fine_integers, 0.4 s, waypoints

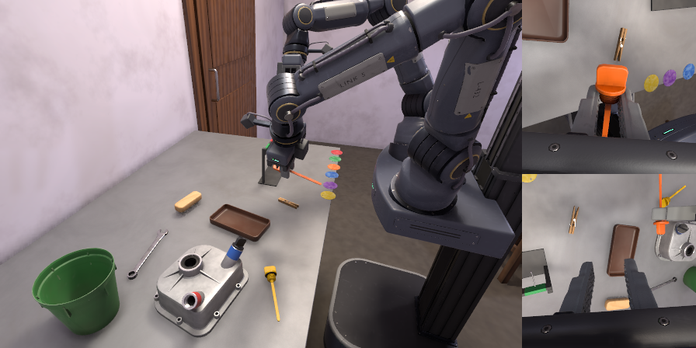R 436 150 310, -8 40 -91, -10 91 41, 30. L 394 306 198, 8 -43 -90, -13 -90 42, 18. Camera 232 884 532, 32 -80 -50, -93 -37 -1
43637,15033,31020,1703,-30140,-6436,3030,39418,30570,19832,26905,-1496,1465,1842

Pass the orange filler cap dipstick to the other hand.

43380,18591,31653,2096,-29624,-8222,3030,40552,29555,22508,24778,-8365,3791,0
